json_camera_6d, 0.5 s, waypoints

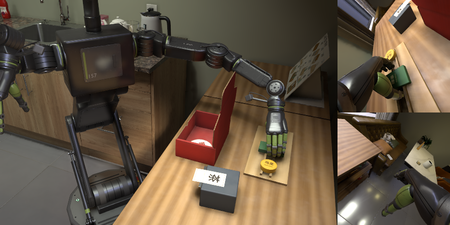R -434 17 846, 9 87 49, -22 49 -84, 96, tips 15 -12 123, 21 106 124, 4 106 125, -13 107 122, -28 104 102. L 396 133 1180, 11 89 44, 27 -45 85, 78, tips 15 0 124, 21 -93 126, 4 -94 125, -12 -94 122, -27 -95 107. Base. Camera 755, 1 -86 -51
{"right": {"position": [-0.434, 0.017, 0.846], "rotation": [0.971, 0.027, -0.237, -0.219, 0.495, -0.841], "gripper": 0.096, "thumb": [0.015, -0.012, 0.123], "index": [0.021, 0.106, 0.124], "middle": [0.004, 0.106, 0.125], "ring": [-0.013, 0.107, 0.122], "little": [-0.028, 0.104, 0.102]}, "left": {"position": [0.396, 0.133, 1.180], "rotation": [-0.957, -0.023, 0.289, 0.268, -0.452, 0.851], "gripper": 0.078, "thumb": [0.015, 0.000, 0.124], "index": [0.021, -0.093, 0.126], "middle": [0.004, -0.094, 0.125], "ring": [-0.012, -0.094, 0.122], "little": [-0.027, -0.095, 0.107]}, "base": [0.000, 0.000, 0.000]}

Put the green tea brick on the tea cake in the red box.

{"right": {"position": [-0.434, 0.017, 0.846], "rotation": [0.971, 0.027, -0.237, -0.219, 0.495, -0.841], "gripper": 0.096, "thumb": [0.015, -0.012, 0.123], "index": [0.021, 0.106, 0.124], "middle": [0.004, 0.106, 0.125], "ring": [-0.013, 0.107, 0.122], "little": [-0.028, 0.104, 0.102]}, "left": {"position": [0.397, 0.133, 1.180], "rotation": [-0.957, -0.021, 0.289, 0.267, -0.452, 0.851], "gripper": 0.060, "thumb": [0.015, -0.013, 0.124], "index": [0.021, -0.082, 0.126], "middle": [0.004, -0.082, 0.125], "ring": [-0.012, -0.083, 0.122], "little": [-0.027, -0.085, 0.109]}, "base": [0.000, 0.000, 0.000]}
